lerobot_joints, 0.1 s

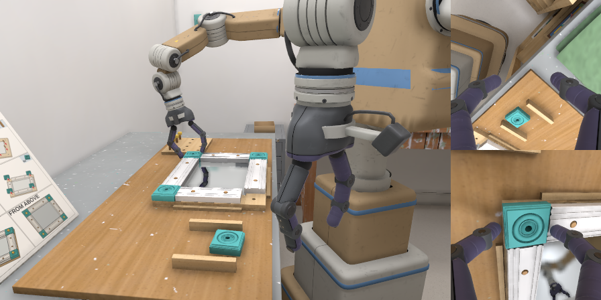R joints 93 33 -120 68 -72 25 -32, 396 -341 58, -25 10 -96, -89 37 27, 58, tips 0 -38 146, 0 37 146. L joints 118 51 -121 114 -74 12 -7, 356 350 170, 0 0 -100, 92 39 0, 58, tips 0 37 146, 0 -37 146. Torso joints 529. Base. Camera 540 641 374, -24 -92 -30, -96 26 -3
{"right_j1.pos": 92.6, "right_j2.pos": 33.0, "right_j3.pos": -119.9, "right_j4.pos": 68.1, "right_j5.pos": -71.7, "right_j6.pos": 24.9, "right_j7.pos": -32.4, "right_grip.pos": 46, "right_thumb_x.pos": 0.0, "right_thumb_y.pos": -37.6, "right_thumb_z.pos": 146.0, "right_index_x.pos": 0.0, "right_index_y.pos": 36.8, "right_index_z.pos": 146.5, "left_j1.pos": 117.8, "left_j2.pos": 50.6, "left_j3.pos": -120.9, "left_j4.pos": 113.6, "left_j5.pos": -74.4, "left_j6.pos": 11.7, "left_j7.pos": -7.1, "left_grip.pos": 46, "left_thumb_x.pos": 0.0, "left_thumb_y.pos": 37.3, "left_thumb_z.pos": 145.9, "left_index_x.pos": 0.0, "left_index_y.pos": -37.1, "left_index_z.pos": 146.4, "t1.pos": 529.5, "forward.pos": 0.0, "left.pos": 0.0, "turn_left.pos": 0.0}

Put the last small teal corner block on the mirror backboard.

{"right_j1.pos": 93.5, "right_j2.pos": 33.4, "right_j3.pos": -119.6, "right_j4.pos": 69.1, "right_j5.pos": -72.5, "right_j6.pos": 24.9, "right_j7.pos": -32.2, "right_grip.pos": 46, "right_thumb_x.pos": 0.0, "right_thumb_y.pos": -37.5, "right_thumb_z.pos": 146.0, "right_index_x.pos": 0.0, "right_index_y.pos": 37.3, "right_index_z.pos": 146.5, "left_j1.pos": 117.1, "left_j2.pos": 50.0, "left_j3.pos": -120.6, "left_j4.pos": 113.3, "left_j5.pos": -73.7, "left_j6.pos": 11.7, "left_j7.pos": -8.0, "left_grip.pos": 52, "left_thumb_x.pos": 0.0, "left_thumb_y.pos": 44.3, "left_thumb_z.pos": 145.9, "left_index_x.pos": 0.0, "left_index_y.pos": -44.1, "left_index_z.pos": 146.4, "t1.pos": 529.5, "forward.pos": 0.0, "left.pos": 0.0, "turn_left.pos": 0.0}
